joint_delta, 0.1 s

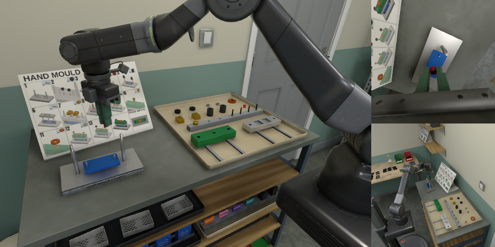R joints -52 60 42 0 78 114, 533 506 171, 0 0 -100, -88 -48 0, 14. Torso joints 539. Base. Camera -113 575 499, 77 -42 -48, -46 -89 3

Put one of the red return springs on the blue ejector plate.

R466546403501550522487 B500500500
